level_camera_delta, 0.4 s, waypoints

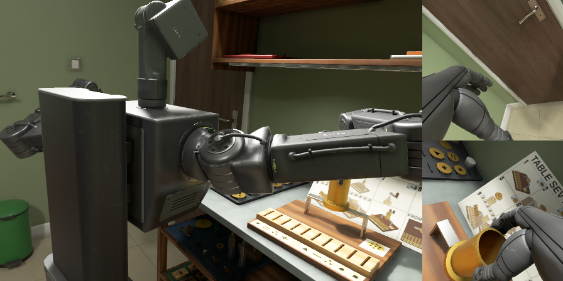R 400 287 785, -1 100 -2, 42 2 91, 49, tips 11 7 105, 21 69 105, 6 70 105, -8 34 48, -18 34 44. L -411 225 1214, 10 94 32, -28 34 -90, 81, tips 13 10 103, 18 -89 104, 3 -90 105, -11 -90 102, -24 -88 86. Base. Camera 1304, 1 24 97, 100 -6 0

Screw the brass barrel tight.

R502501501501608498485t503515499i499492499m500491499r500500500l500500500 L499500500 B500500500
